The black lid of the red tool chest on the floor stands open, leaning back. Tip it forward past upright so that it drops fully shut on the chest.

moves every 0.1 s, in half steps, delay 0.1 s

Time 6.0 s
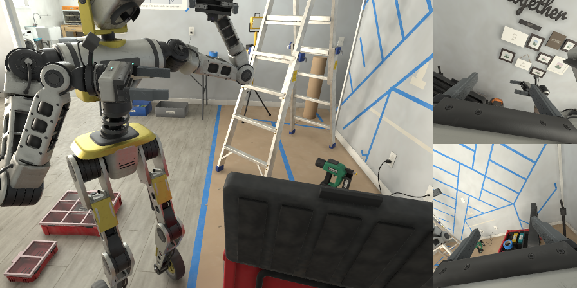C527 R478537393599507513512515402110e389595376 L501498452500507400401490499110e530557528

hold
R508504491499500504500
R518512479498502508500
R530522463500504512500
R540530451501504518500
R548538440498506522500
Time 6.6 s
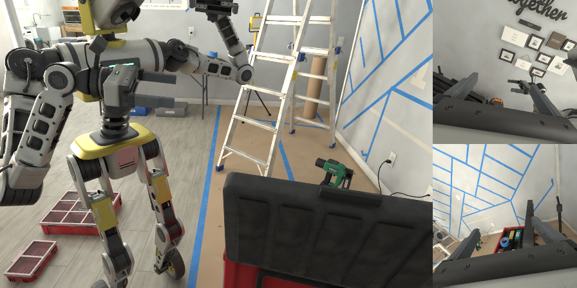C527 R482540387598514511509516402110e390593374 L501498452500507400401490499110e530557527

R554548433497506524500
R556554429499506524500
R556558429499506524500
R556562429497508524500
R554564431497508524500
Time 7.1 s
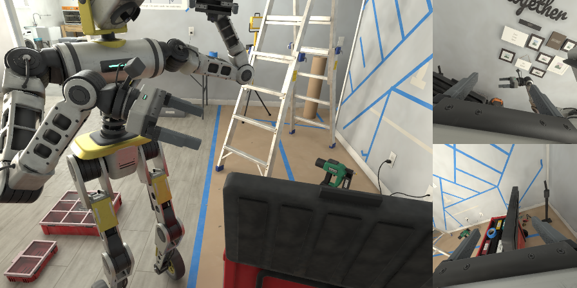C527 R498554368593537506500516401110e396587369 L501498452500507400401490499110e530557527

R551568435497506524500
R549572436497506524500
R548576440499508524500e542480502
R546578444499508526500e546480505
R538576450497508526500
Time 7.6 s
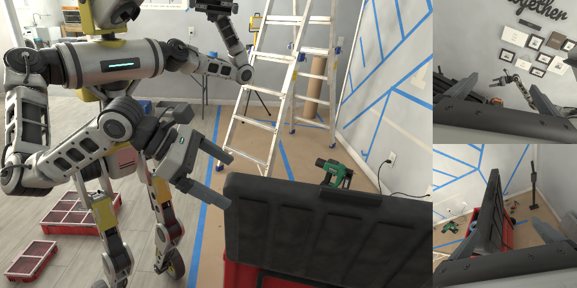C527 R511574350582557500490513401110e405580366 L501498452500507400401490499110e530557527

R528572461497506524500
R520558471499504518500
R514544482497504514500
R508526491498504510500
R501510496
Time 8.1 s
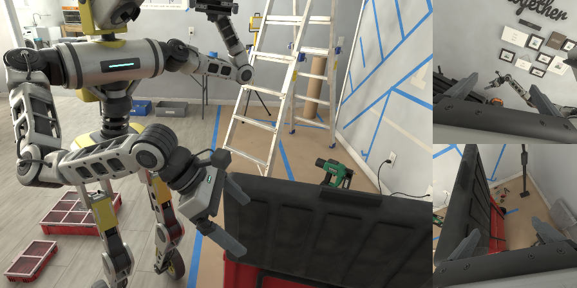C527 R518591341569572495483509402110e415574367 L501498452500507400401490499110e530557528

hold
R500500500
hold
R503512505
R504530511
R506546520
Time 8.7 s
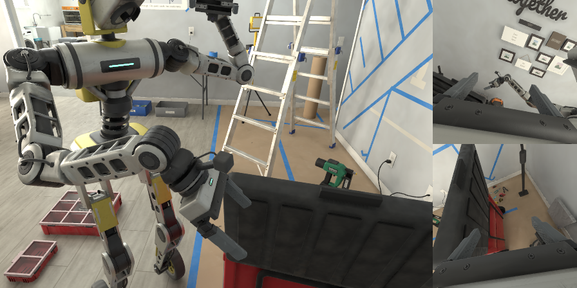C527 R518592341569572495483509402110e415575368 L501498452500507400401490499110e530557528

R509556526
R510556534500498498500
R512548543
R514532545
R513516547
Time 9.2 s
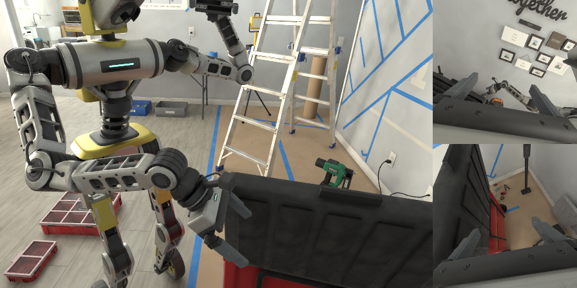C527 R520606350570572495484509402110e415582372 L501498452500507400401489499110e530557528

R512498545e511512518
R510488543500498500500
R514482552500496500500
R515480558500496502500
R520480567498494502500
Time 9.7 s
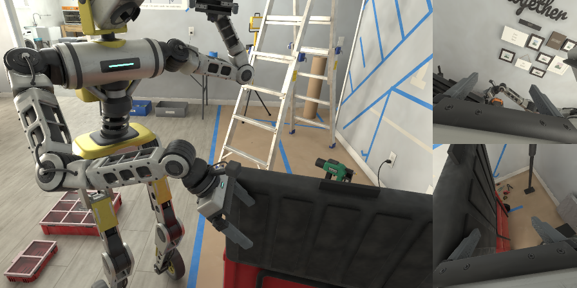C527 R524605362570571496485510402110e417584377 L501498452500507400401490499110e530557527

R522478576498492500500
R525480580498492500500
R527484583500492498500
R526490585500490498500
R526496585498490500500
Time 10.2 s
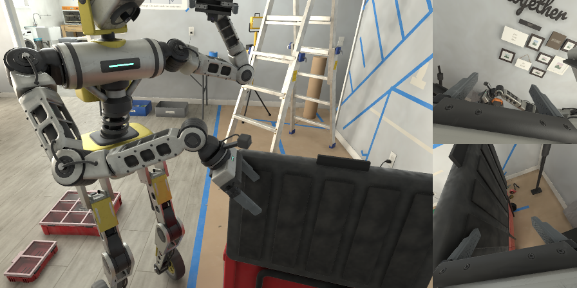C527 R530600382570571499491508401110e423584382 L501498452500507400401489499110e530557527

R527500583498490500500e526490521
R525506580500488500500e526486515
R523510572500490500500e523482508
R519510559498492500500e520482504
R511508537500494498500e512486500
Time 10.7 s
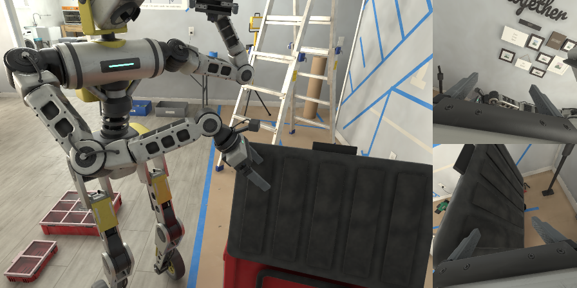C527 R538601404570571505500507400110e431581388 L501498452500507400401490499110e530557527

R504504513
hold
hold
hold
R494478499500500502500
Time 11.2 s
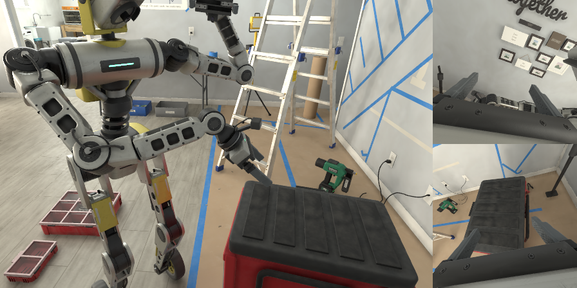C527 R539602409570571507503507400110e432579388 L501498452500507400401490499110e530557527

R486454499498502502500
R475432501498504502500
R463420503498506502500
R451418503497506504500
R445426502497504504500
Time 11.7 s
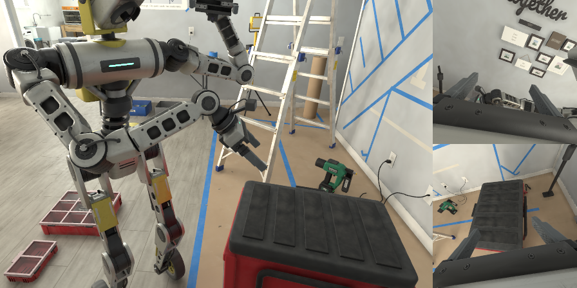C527 R534588409570572504500505400110e433576384 L501498452500507400401490499110e530557527

R449444502498504502500
R459462502
R477480502500502502500
R494494501500500502500
hold
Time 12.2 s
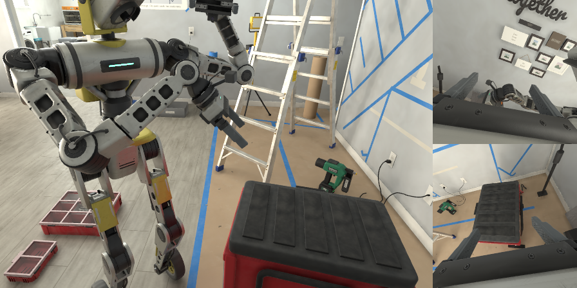C527 R522575410569573500497503400110e431573379 L501498452500507400401490499110e530557527

hold
hold
hold
hold
hold
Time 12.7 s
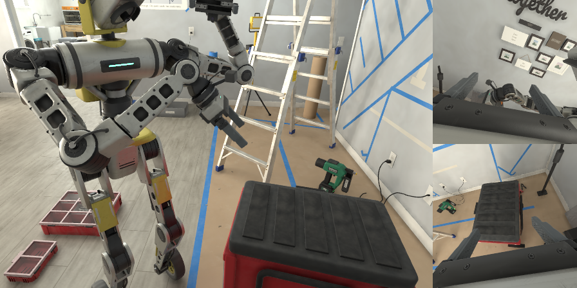C527 R522575410568573500497503400110e431573379 L501498452500507400401489499110e530557527

hold
hold
hold
